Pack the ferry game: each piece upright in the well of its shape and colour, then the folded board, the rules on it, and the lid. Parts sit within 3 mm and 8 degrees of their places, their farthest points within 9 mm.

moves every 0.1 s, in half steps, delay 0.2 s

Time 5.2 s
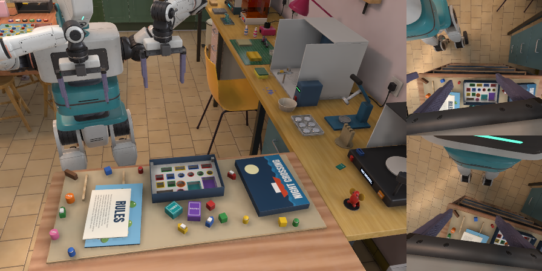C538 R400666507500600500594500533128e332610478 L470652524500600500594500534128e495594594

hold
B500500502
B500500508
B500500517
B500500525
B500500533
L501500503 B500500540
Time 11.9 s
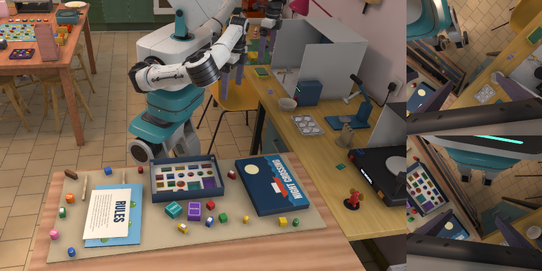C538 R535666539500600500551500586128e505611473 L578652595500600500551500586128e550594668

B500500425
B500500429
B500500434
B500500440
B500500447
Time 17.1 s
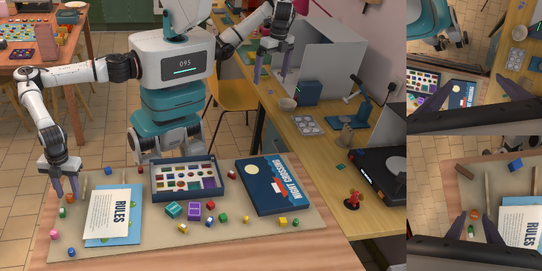C538 R391725445500600500600500492047e352645508 L573652541500600500586500551128e585594615

R500502500
R500502500
hold
hold
hold
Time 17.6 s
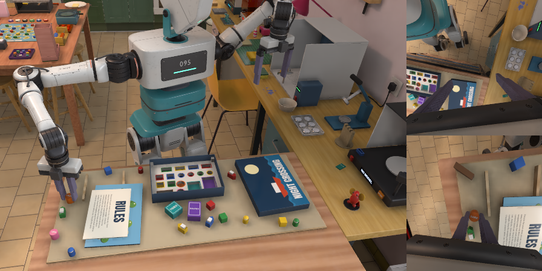C538 R391727445500600500600500492028e352644507 L573652542500600500586500551128e585594615

hold
R502482501
R506462502
R530452507
R559450513
R589456518
R609464523502498501500
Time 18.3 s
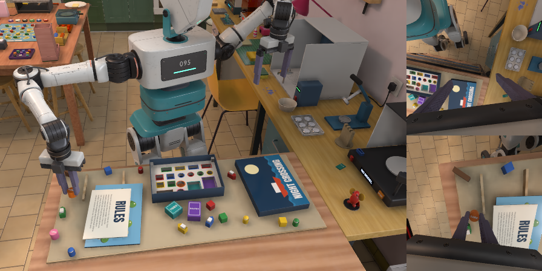C538 R396719446500600499600500492028e352644507 L573652542500600500586500551128e585594615

R616474525
R616482525501498498500
R618488526
R618490526501498498500
R620494527e575488423 Le500502500
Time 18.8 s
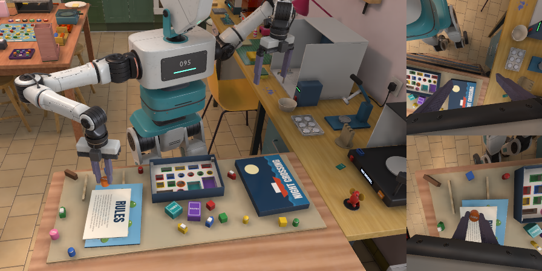C538 R423711452499600500600501494028e360643492 L573652541500600500586500551128e585594615

R620498527501498498500
R618502526
R618508526501498498500
R618512526
R616518525e609496457
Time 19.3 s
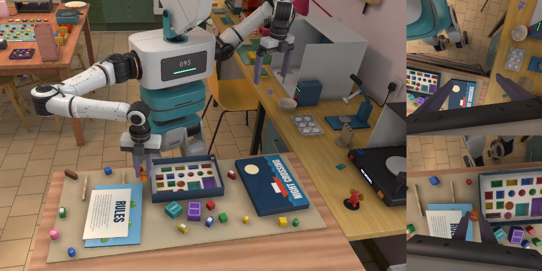C538 R459710460499600500600501495028e382641471 L573652542500600500586500551128e585594615

R603526522499498497500
R585532518
R555536512
R528532506
R510518502
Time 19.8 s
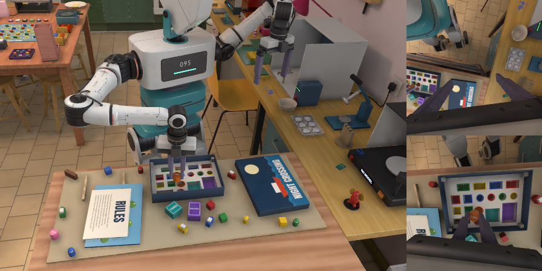C538 R487717466499600500600501497028e411642460 L573652542500600500586500551128e585594615

R502506501
hold
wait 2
R500502500
R500506500
R500508500
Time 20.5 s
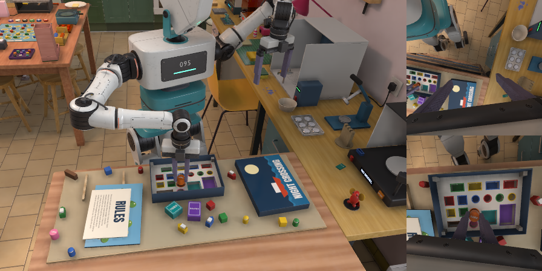C538 R489720466500600500600500497028e414644459 L573652541500600500586500551128e585594615

R500510500
R500512500
R500512500
R500510500
R500510500
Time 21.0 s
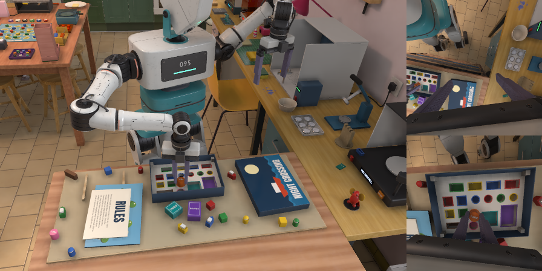C538 R489723466500600500600500497028e415645459 L573652542500600500586500551128e585594615

R500512500
R500510500
hold
hold
R500500500500500500510
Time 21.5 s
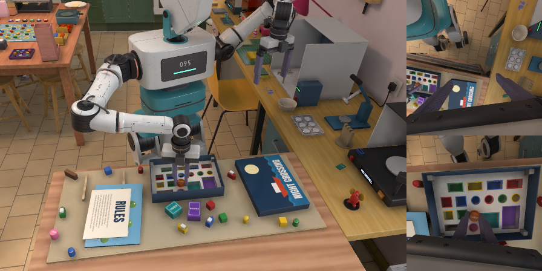C538 R489726466500600500600500497028e415647459 L573652542500600500586500551128e585594615

R500500500500500500505
hold
hold
hold
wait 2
R501486498
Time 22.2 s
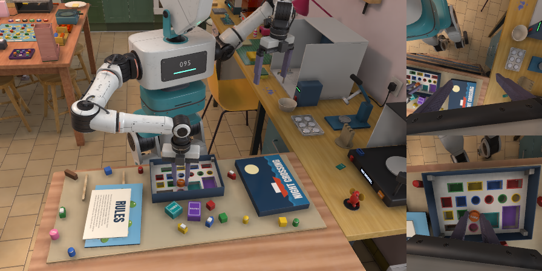C538 R489726466500600500600500497033e415647459 L573652541500600500586500551128e585594615

R499464497500502500500
R496450477500516500500
R491446448500536500530
R489456424500554500500
R488476410500562500500
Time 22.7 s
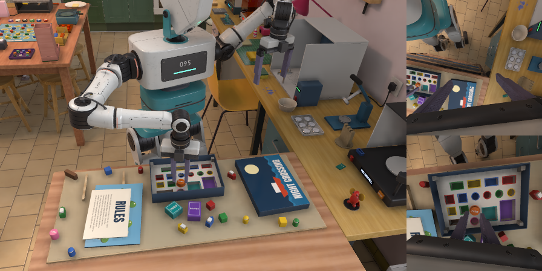C538 R488718462500600500599500488033e414644459 L573652542500600500586500551128e585594615

R488496410500562500500
R489514413500558500500
R490526433500544500500
R494532459498528499500
R496526482497514501500
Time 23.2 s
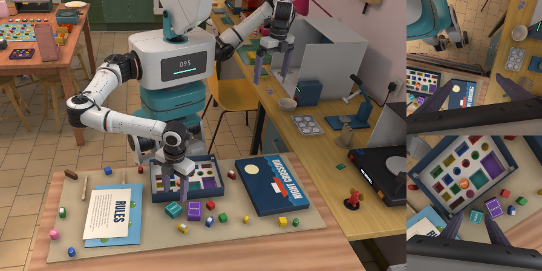C538 R485715439500600501578501437063e413643459 L573652542500600500586500551128e585594615

R500512494
R503502499
hold
hold
R499510502e500498500
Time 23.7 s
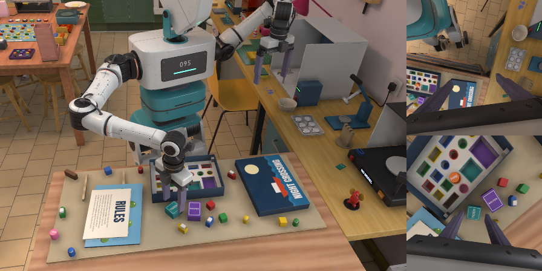C538 R484719435499600500572501430063e414645459 L573652542500600500586500551128e585594615

R499528502e500502500
R499536502e497512501
R499528502500500500477e497514501
R500516500e497508501
R500510500e497504501
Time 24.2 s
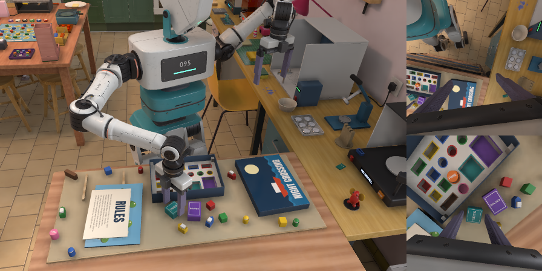C538 R484724436500600500572500430063e414646459 L573652542500600500586500551128e585595615

R500506500e497502501
Re500496500
hold
hold
hold
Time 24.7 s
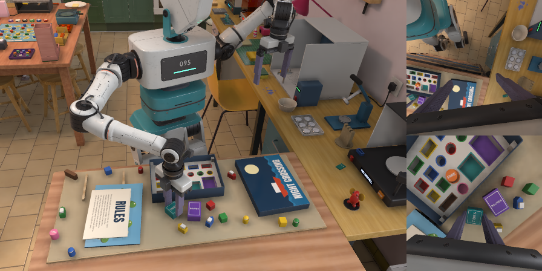C538 R484727436500600500572500430044e414647459 L573652542500600500586500551128e585594615

hold
R500482500
R502458501
R504434506500506500500
R507422515500514500500
R524428541500526500500
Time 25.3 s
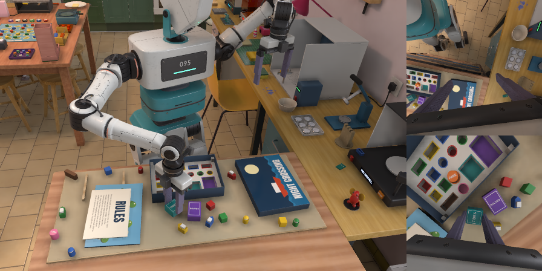C538 R484722436500600500572500430044e414645459 L573652541500600500586500551128e585594615

R542448566500540500500
R556480586500550500500
R559512594502554501500
R549540582503548499500
R538556561501540498500
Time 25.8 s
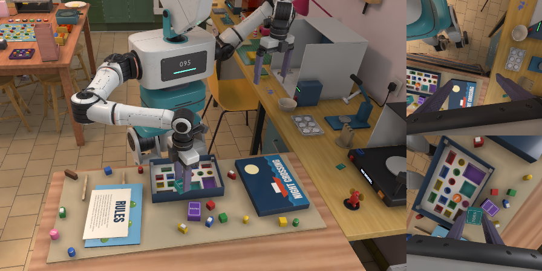C538 R491707447500600499553499415044e418639459 L573652542500600500586500551128e585594615

R521554535501526498500
R510540514501514498500
R502522505
R500508500500502500500
hold
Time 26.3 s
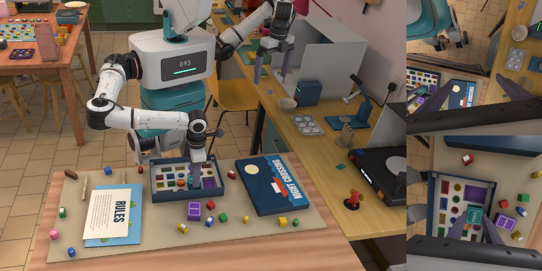C538 R502719463500600500519500402044e427644459 L573652541500600500586500551128e585594615

hold
hold
R498502499
R499504502
R499508502
R500508500
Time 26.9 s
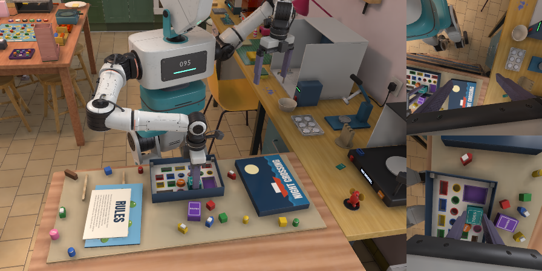C538 R502721463500600500518500402044e427645459 L573652542500600500586500551128e585594615

R500508500500502500500
R500508500
R500508500
R500510500
R500512500
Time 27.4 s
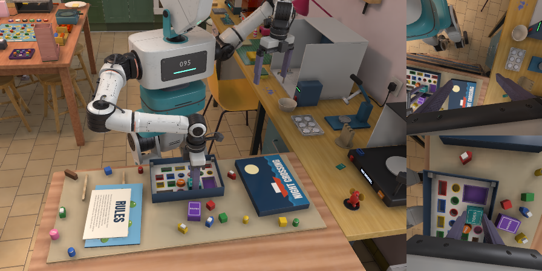C538 R502723464500600500517500401044e427646459 L573652541500600500586500551128e585594615

R500512500
R500508500
hold
hold
R500500500500500500510
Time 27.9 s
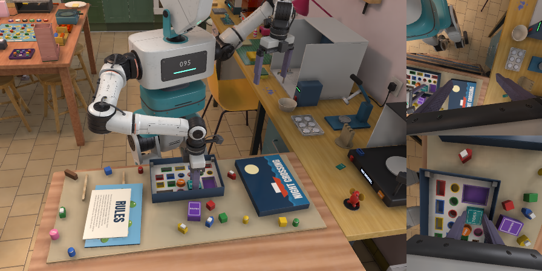C538 R502726464500600500517500401044e427647459 L573652541500600500586500551128e585594615

R500500500500500500505
hold
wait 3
R500498500
R500486500
R501468498
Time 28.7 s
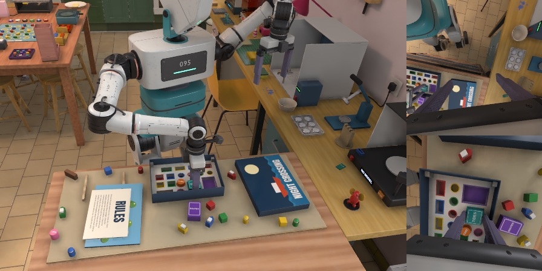C538 R502726464500600500517500401049e427647459 L573652541500600500586500551128e585594615

R499450491500506500500e496470499
R496442482500512500496
R491454454500524500500
R487474425500536500491
R484494405500546500500
